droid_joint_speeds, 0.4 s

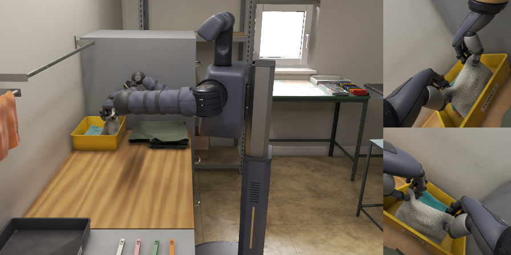R joints 41 32 -14 86 49 -75 -4, 657 -285 147, 10 15 -98, 94 30 14, 7, tips 16 41 122, 20 62 124, 4 64 124, -13 60 122, -27 62 109. L joints 83 -4 -97 74 29 -64 84, 630 -171 146, 31 -11 -95, -92 21 -33, 7, tips 15 -40 122, 21 -62 125, 4 -64 124, -13 -61 121, -28 -61 109. Torso joints 682. Base. Camera -153 1487 731, 20 -92 -33, -98 -22 1

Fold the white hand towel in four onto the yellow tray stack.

[0.07, -0.12, -0.07, -0.29, -0.07, 0.20, -0.12, 1.00, 0.000, 0.000, 0.000, 0.000, 0.000, 0.000, 0.000, 0.000, 0.000, 0.000, 0.000, 0.000, 0.000, 0.000, 0.000, -0.25, -0.02, 0.20, -0.26, -0.24, 0.16, -0.21, 1.00, 0.000, 0.000, 0.000, 0.000, 0.000, 0.000, 0.000, 0.000, 0.000, 0.000, 0.000, 0.000, 0.000, 0.000, 0.000, 0.000, 0.000, 0.000, 0.000]
